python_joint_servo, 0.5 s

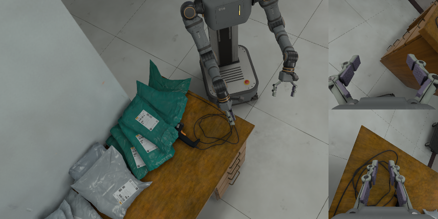R joints 38 -10 86 -1 -92 112, 677 -124 865, 51 15 -85, 83 -35 44, 26. L joints 0 16 112 32 -64 -169, 567 199 771, 69 -32 -65, -7 -92 38, 106. Torso joints 595. Camera 1329 -263 2492, -44 -12 -89, 15 97 -21
right.servo_j([0.658, -0.169, 1.503, -0.022, -1.610, 1.950])
right.gripper.move(0.026)
left.servo_j([-0.007, 0.273, 1.962, 0.563, -1.116, -2.957])
left.gripper.move(0.106)
torso.move(0.595)

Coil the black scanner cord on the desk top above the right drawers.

right.servo_j([0.711, -0.218, 1.387, -0.150, -1.551, 1.580])
left.servo_j([-0.007, 0.274, 1.962, 0.564, -1.115, -2.957])
